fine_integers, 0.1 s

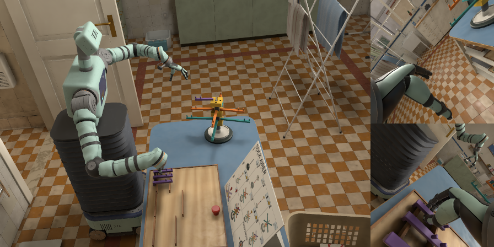R 394 -416 38, 0 0 -100, 2 100 0, 12, tips 13 27 104, 20 51 105, 6 52 105. L 506 241 150, 0 0 -100, -100 0 0, 81, tips 13 10 103, 18 -89 104, 3 -90 105. Base. Camera 598 -1637 1256, -4 79 -61, 99 -3 -10
39420,-41625,3825,254,31393,41,1224,1282,2675,10408,2009,5075,10547,576,5244,10490,50557,24081,14997,22205,-22190,-31,8060,1269,1031,10332,1783,-8903,10426,345,-8952,10525,0,0,0

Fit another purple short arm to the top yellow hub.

39427,-41592,3844,261,31385,32,640,1280,2863,10408,2009,4766,10546,576,4845,10541,50541,24102,15001,22198,-22183,-15,8060,1267,1031,10332,1784,-8903,10426,345,-8952,10525,1,-1,1
